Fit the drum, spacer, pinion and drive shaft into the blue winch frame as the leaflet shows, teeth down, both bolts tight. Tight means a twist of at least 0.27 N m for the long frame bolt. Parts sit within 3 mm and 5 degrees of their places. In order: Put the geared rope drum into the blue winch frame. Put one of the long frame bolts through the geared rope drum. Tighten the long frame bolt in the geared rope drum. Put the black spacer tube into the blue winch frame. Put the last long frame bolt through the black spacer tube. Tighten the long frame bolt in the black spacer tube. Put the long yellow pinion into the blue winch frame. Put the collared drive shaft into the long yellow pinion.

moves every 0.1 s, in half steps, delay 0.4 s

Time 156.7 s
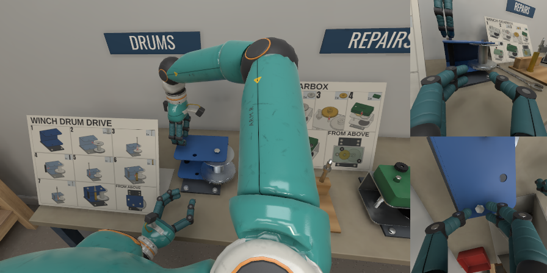C541 R475620396500600500477500403025t500479645i512521646m488521646e525541345 L476641349553500585585500447037t500528645i512473647m488473646e381650262

R499498498500414500500
R500500500500446500500
hold
R500500500500498500500
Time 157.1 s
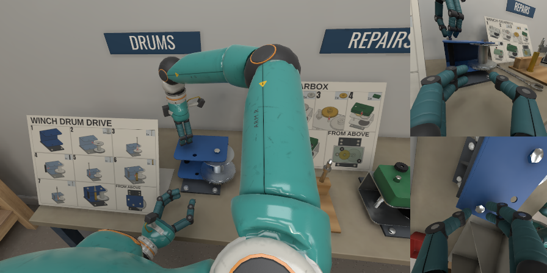C541 R474620396499600501545501411025t500479645i512521646m488521646e526544345 L476641349553500585585500447037t500528645i512473647m488473646e381650262

hold
R499502498500494500500t500502500i500498500m500498500
R499510496498460501500t500503499
R498516494498432501500t500501500
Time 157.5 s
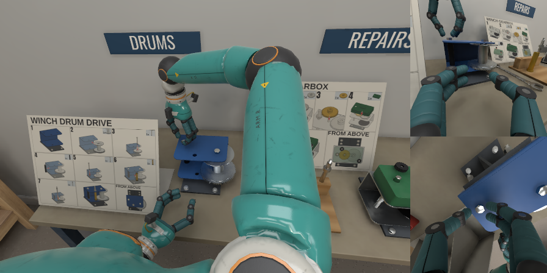C541 R474619396500600501577500436025t500479645i512521646m488521646e527545345 L476641349553500585585500447037t500528645i512473647m488473646e381650262

R499518496498448501500t500503499i500498499m500498499
R499514498t500499500i500501500m500500501
Rt500500501i500500501m500500501
R500508500t500502499i500499500m500499500
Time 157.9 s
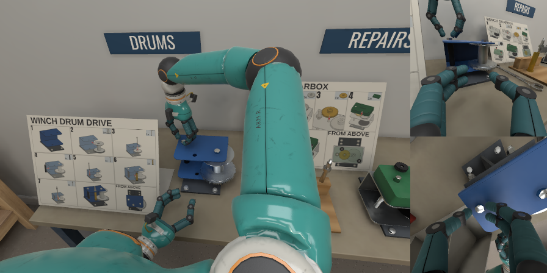C541 R474620396500600500585500447023t500480645i512520646m488519646e527546346 L476641349553500585585500447037t500528645i512473647m488473646e381650262

Rt500507498i500496499m500496499
Rt500500501i500500501m500501501
Rt500499500i500498501m500498501
Ri500498501m500497501
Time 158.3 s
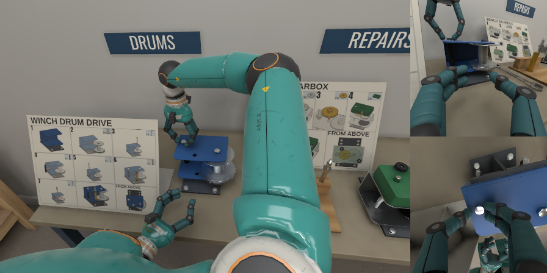C541 R474622395500600499595500468021t500480645i512518646m488518646e527548346 L476641348553500585585500447037t500528645i512473647m488473646e381650262

Ri500497501m500497501
Ri500497501m500496501
Ri500497501m500496500
Ri500499500m500495500
Ri500501500m500495500
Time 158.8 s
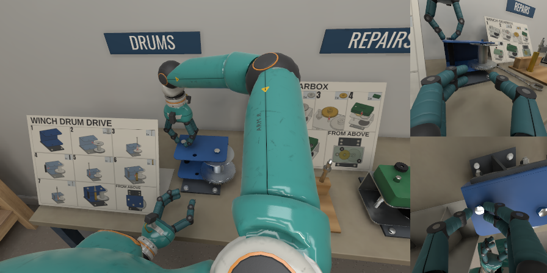C541 R474622395500600499595500468018t500480645i512516646m488515646e527548346 L476641348553500585585500447037t500528645i512473647m488473646e381650261

Rm500495500
Rm500496500
Rm500496500
Rt500506498i500497499m500496498
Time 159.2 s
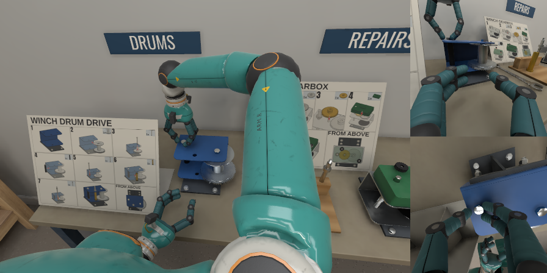C541 R474622395500600499595499467016t500479645i512515646m488511646e527548346 L476641348553500585585500447037t500528645i512473647m488473646e381650261

Rt500521491i500485494m500486493
Rt500533481i500475488m500476486
Rt500536477i500472486m500475484
Rt500535478m500479487
Rm500493495
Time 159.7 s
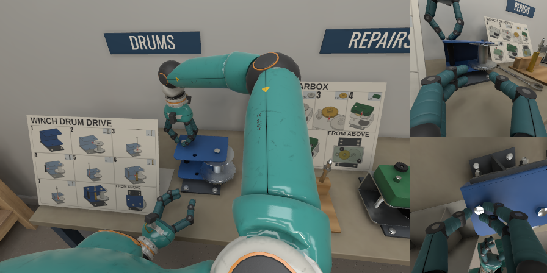C541 R474622395500600499595500468013t500480645i512515645m488506646e527548346 L476641348553500585585500447037t500528645i512473647m488473646e381650261

Rm500494496
hold
hold
Rt500532481i500475488m500496497
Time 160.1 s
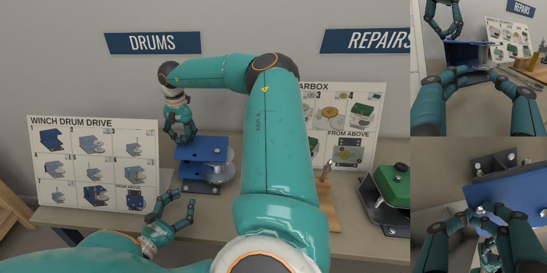C541 R473622395500600500595500468002t500483644i512514645m488489636e527548346 L476641349553500585585500447037t500528645i512473647m488473646e381650262

Rt500519491i500486495m500509504
Rt500504499i500499500m500523508
Rt500498501i500504502m500527509
Rt500497501i500505502
R504508501500502500500t500497502i500504502m500522507
R503506501t500498501m500515504
R503500501i500505502m500507501
Rm500505501
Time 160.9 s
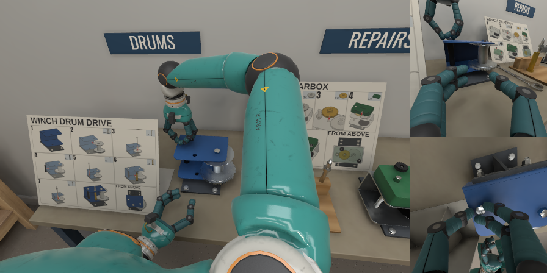C541 R473622395500600500595500468009t500483644i512516645m488501641e527548346 L476641349553500585585500447037t500528645i512473647m488473646e381650262

R503506501t500501500i500504502
R503510501i500504502m500501501
hold
Rm500500501
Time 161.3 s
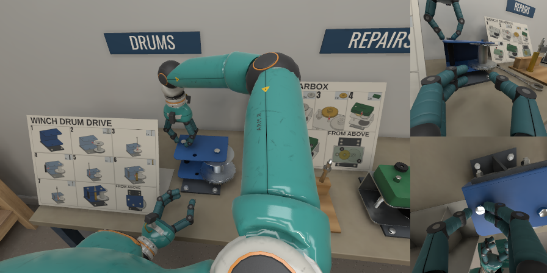C541 R474622395500600500595500468021t500480646i512517646m488519646e527548346 L476641348553500585585500447037t500528645i512473647m488473646e381650261

hold
Rm500500501
Rt500506500i500496501m500495500
R501510502i500495500
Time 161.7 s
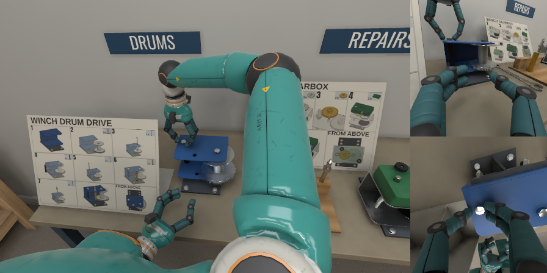C541 R474622395500600500595500468021t500481646i512518646m488520647e527548346 L476641348553500585585500447037t500528645i512473647m488473646e381650262

Rt500501500i500495500m500494500
Rt500501499i500494500m500494500
Ri500499500m500495500
Rt500501499m500494500
Ri500501500m500494500
Rm500495500
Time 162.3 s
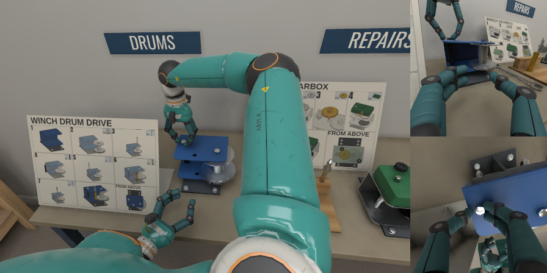C541 R474622396500600500595500468017t500482647i512515647m488516647e527548346 L476641348553500585585500447037t500528645i512473647m488473646e381650261

Rt500510497i500495499m500495498
Rt500525488i500484493m500484492
Rt500537478i500473486m500475485
Rt500539475i500471485m500473484
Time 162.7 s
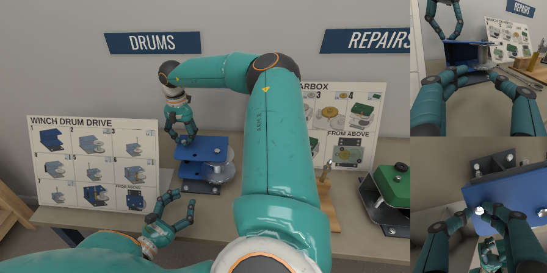C541 R474622396500600500595500468015t500480646i512514646m488511647e527548346 L476641348553500585585500447037t500528645i512473647m488473646e381650262

Ri500472485
hold
hold
R503504501499528498500
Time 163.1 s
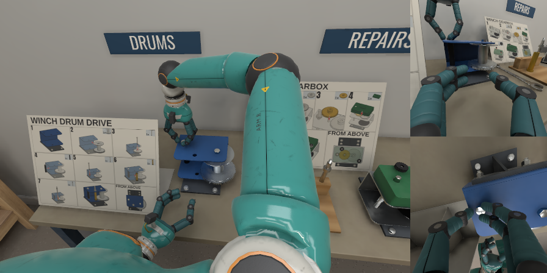C541 R474622396500600500595500468010t500483646i512513645m488507645e527548346 L476641348553500585585500447037t500528645i512473647m488473646e381650262

R503502501499556498500
R503500503499568498500
R504502501497566499500t500531479i500470485m500489494
R498504494497542499500t500524483i500477487
hold
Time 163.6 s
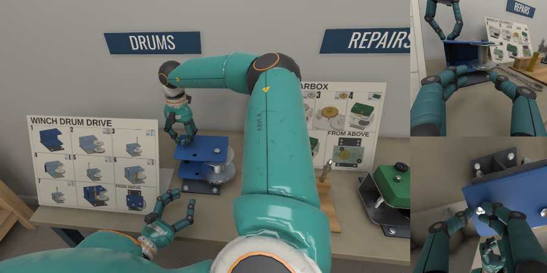C541 R474622396499600500592501462010t500482646i512513646m488505644e527548346 L476641348553500585585500447037t500528645i512473647m488473646e381650262

R502504493i500485491
hold
Rt500489506i500506506m500510508
hold
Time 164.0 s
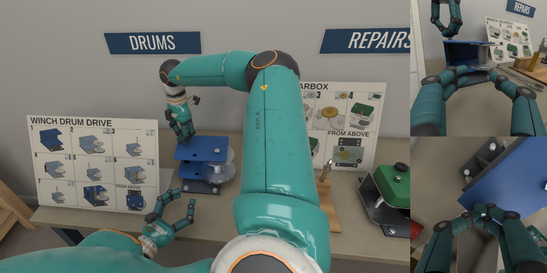C541 R474622397499600501569501428000t500496640i512499641m488494638e526547346 L476641349553500585585500447037t500528645i512473647m488473646e381650262

R503506495497506499500t500491505m500511507
R501508496497524499500t500512494i500496498m500499500e496494499
R501508497497544499500t500514494i500497499m500497499e493490498
R501508497499554498500t500512495i500499499m500497499
R503506497499554498500t500509497i500500501m500498500
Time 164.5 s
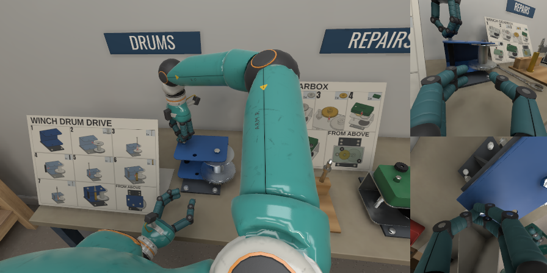C541 R474621396500600501569501427000t500491643i512499643m488495641e526546346 L476641349553500585585500447037t500528645i512473647m488473646e381650262

R503506497497536499500t500509496i500499500m500497499
Rt500510495i500498500m500496498
Rt500511494i500497499m500495497
Rt500512494m500494497
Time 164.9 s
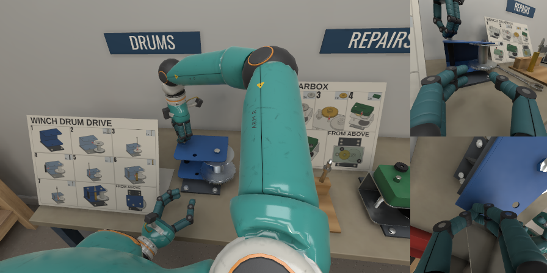C541 R474621396500600500547500412000t500492644i512498642m488498643e525544346 L476641349553500585585500447037t500528645i512473647m488473646e381650262

hold
Rt500506497i500503501m500501500
Rt500495500i500514503m500513502
Rt500487501i500522504m500521503
Rt500487502i500523505m500520503
Rt500488502i500524505
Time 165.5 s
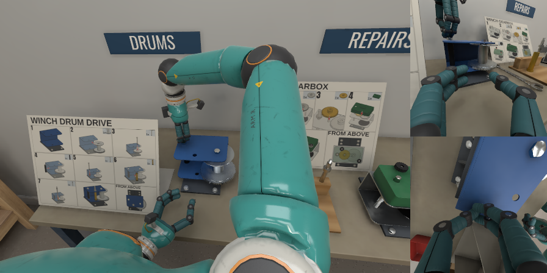C541 R474621396500600500533500406000t500492644i512498642m488498643e525544346 L476641349553500585585500447037t500528645i512473647m488473646e381650261

Rt500495501i500522505
Rt500499500i500522505
R500502500500494500500i500506502
R500498500501462502500i500496500
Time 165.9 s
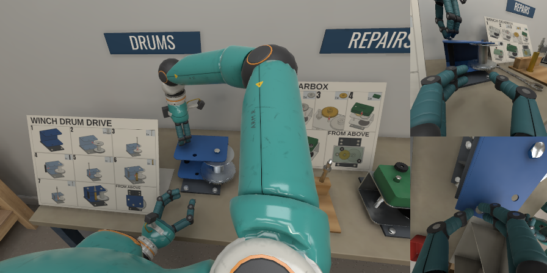C541 R474621396500600500533500406015t500481645i512509642m488517646e525544346 L476641348553500585585500447037t500528645i512473647m488473646e381650262

R500494500501428502500t500507498i500492498m500495498
R500494500501412502500t500516494i500486496m500488496
R498496501501408502500t500521491i500484494m500484494
R499498498500408500500t500494502i500500501m500505502
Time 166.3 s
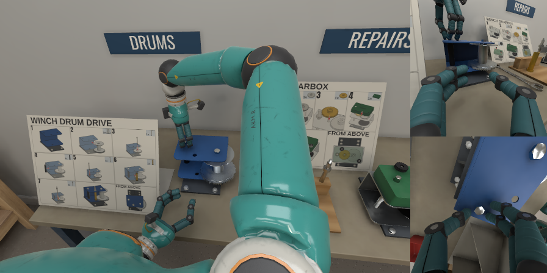C541 R474622396500600499538499408029t500478645i512528647m488520647e525544346 L476641349553500585585500447037t500528645i512473647m488473646e381650262

R500498500500414500500
R500500500500446500500
hold
hold
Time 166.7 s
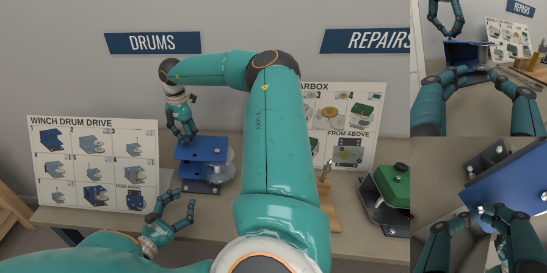C541 R474620396500600500587500450000t500495639i512513643m488508642e527546346 L476641349553500585585500447037t500528645i512473647m488473646e381650262

hold
R499502498498524501500t500502500i500498500m500498500
R501504497500548500500t500509497i500493498m500492498e497490499
R500506500500558500500t500503499i500497499m500496499
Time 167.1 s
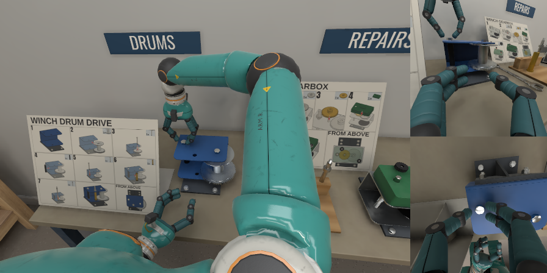C541 R474620396500600500598500481024t500479645i512520646m488520647e527548346 L476641349553500585585500447037t500528645i512473647m488473646e381650262

R500506500500554500500t500499501i500501500m500501500
R500510500500534500500i500503501m500503501
R502510499500512500500
hold
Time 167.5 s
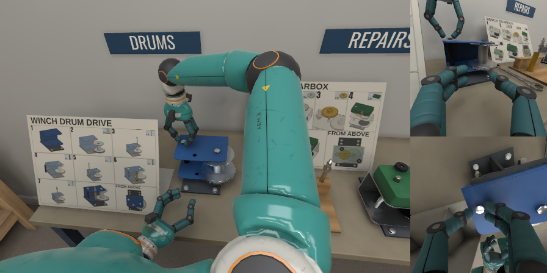C541 R474621396500600500591500459016t500484644i512516646m488516646e527547346 L476641349553500585585500447037t500528645i512473647m488473646e381650262

hold
Rt500503500i500497500m500496500
Rt500504500i500496500m500495500
hold
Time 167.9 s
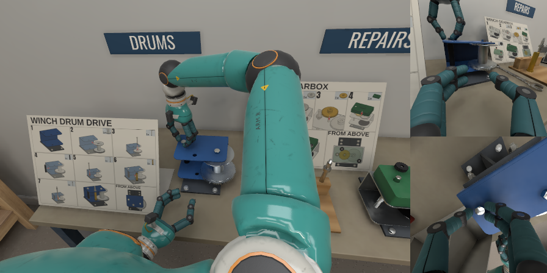C541 R474622396499600500581501441020t500481645i512518646m488518646e527547346 L476641349553500585585500447037t500528645i512473647m488473646e381650262

R502506499t500505500i500496500m500495500
Rt500504500i500501500m500495500
Rt500504500i500501500m500495500
Rt500499500m500495500
Rm500494500
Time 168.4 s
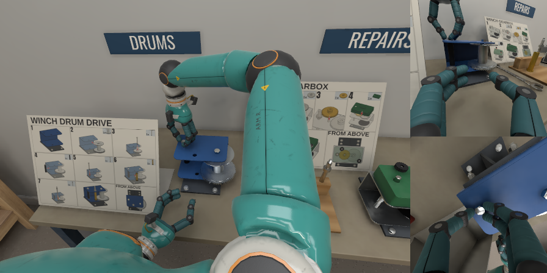C541 R474622396499600500580501441013t500484645i512516646m488514647e527547346 L476641348553500585585500447037t500528645i512473647m488473646e381650262

hold
Rt500507498i500496499m500494498
Rt500522490i500484494m500484492
Rt500534479i500474488m500474485
Rt500535475i500473485m500472482
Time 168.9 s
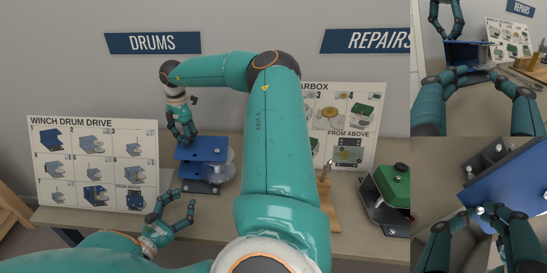C541 R474622396499600500580501441011t500485646i512516646m488510647e527547346 L476641348553500585585500447037t500528645i512473647m488473646e381650262

R502506499t500532478i500474486m500472483
Rt500525483i500476488m500474485
Rt500526482i500476487m500474484
Ri500475487m500473484
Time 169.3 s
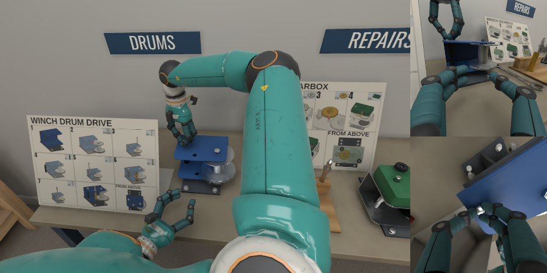C541 R474622396499600500581501441003t500489644i512512645m488507646e527547346 L476641349553500585585500447037t500528645i512473647m488473646e381650261

R502508499500504500500t500527481i500475486m500473483
R502508499499524498500
R501508502499544498500
R501506502499554498500
R501504502499554498500
R501504502498536501500
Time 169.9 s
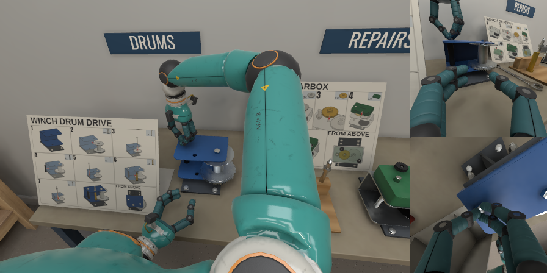C541 R474622396499600500580501440000t500495641i512511645m488506646e527546346 L476641348553500585585500447037t500528645i512473647m488473646e381650262

R500504500498516501500
hold
hold
Rt500524484i500478488m500474485
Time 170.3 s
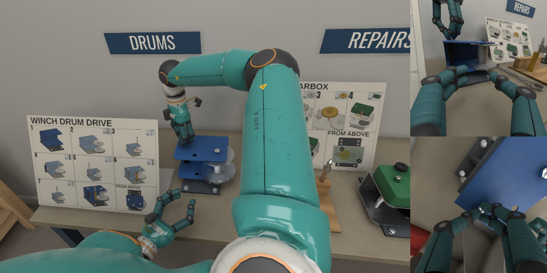C541 R474622396500600500556500417000t500495642i512511645m488507646e526546346 L476641348553500585585500447037t500528645i512473647m488473646e381650261

Rt500507495i500492495m500491494
Rt500485502i500509500m500511499
Rt500477504i500516501m500519500
Rt500474505i500518502m500522501
Rt500482503m500514501
Rt500493501i500504501m500505501
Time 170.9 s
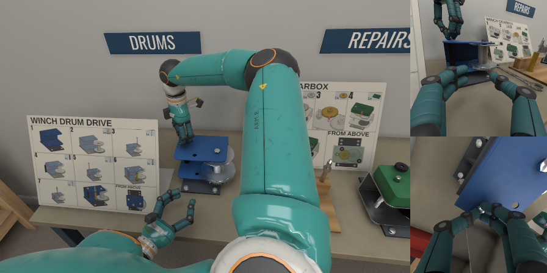C541 R474622396499600500551500414000t500495642i512511645m488508646e526546346 L476641349553500585585500447037t500528645i512473647m488473646e381650262

Rt500497500
R502492499t500499500i500499500m500499500
R504474499500498500500
R522462489503488501500t500506499i500495499m500495499
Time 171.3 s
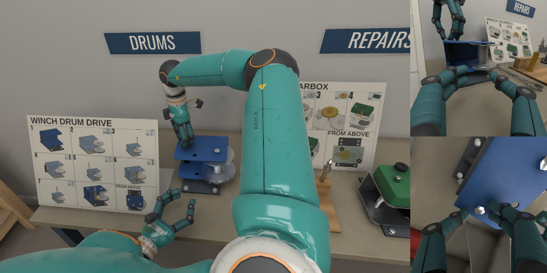C541 R474622396499600499550500413039t500472645i512527646m488527646e526546346 L476641349553500585585500447037t500528645i512473647m488473646e381650262

R549468471506470504500t500514497i500490498m500490498
R573476459508456506500t500503500i500498500m500498500e594470460
R584482453510450505500t500497501i500503501m500503501e603474449
R587486450512446504500e606484439
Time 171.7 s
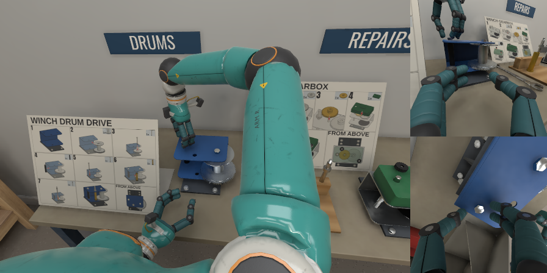C541 R474619396499600500550500413041t500469645i512528647m488528647e527544345 L476641349553500585585500447037t500528645i512473647m488473646e381650262

R587490450512446504500e604494432
R587496450512446504500i500502500e597502425
R587502450513448502500
R587506450513448500500
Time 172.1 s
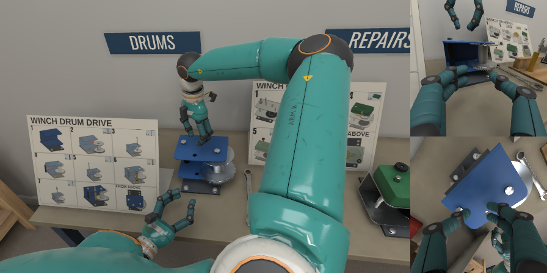C541 R488614388496600505573507432031t500475645i512523646m488523646e545538337 L476641349553500585585500447037t500528645i512473647m488473646e381650262

R586512448513448500500
R589510449515446499500
R589510449518446498500
R586510448518448498500
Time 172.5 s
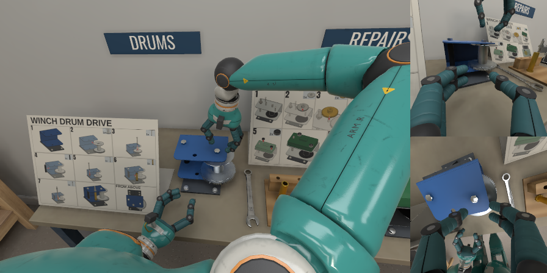C541 R507612377490599513594514468038t500472645i512527647m488526647e567538321 L476641349553500585585500447037t500528645i512473647m488473646e381649262

R588512448518448496500
R587512450517448494500
R585510453519450494500
R577514458519454494500e511514408
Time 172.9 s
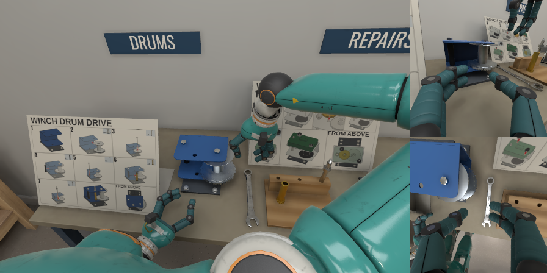C541 R526615367484597520599515508038t500472645i512527647m488526647e582541299 L476641349553500585585500447037t500528645i512473647m488473646e381649261

R557520468515462495500
R533524485509476497500
R512528498
R497522505500498500500
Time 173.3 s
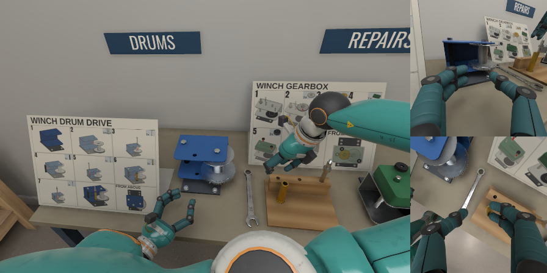C541 R545617356479594526588507546038t500472645i512527647m488526647e589543275 L476641349553500585585500447037t500528645i512473647m488473646e381649261

hold
hold
hold
hold
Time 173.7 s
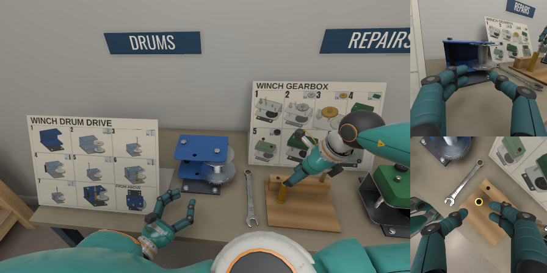C541 R553622352476592530578501562038t500472645i512527647m488526647e590545267 L476641349553500585585500447037t500528645i512473647m488473646e381649261

hold
L499502498
hold
hold
hold
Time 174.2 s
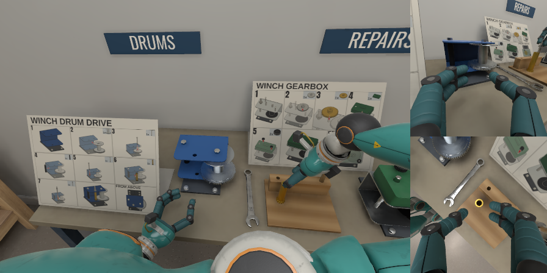C541 R553624352476592529578501562038t500472645i512527647m488526647e590545268 L476641349553500585585500447037t500528645i512473647m488473646e381649261

R497514503499498498500
R493528504501498497500
R494532506 L500500500
R494528506
R494526506
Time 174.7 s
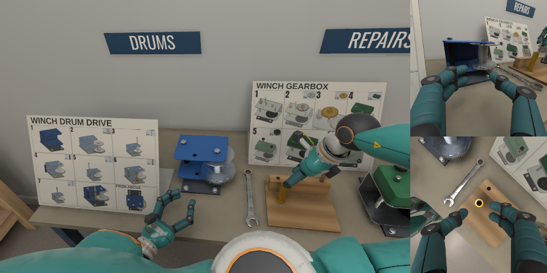C541 R553624352476592529578501562038t500472645i512527647m488526647e590545268 L476641348553500585585500447037t500528645i512473647m488473646e381650261

R494524506
R494524506
R496520506
R497510505
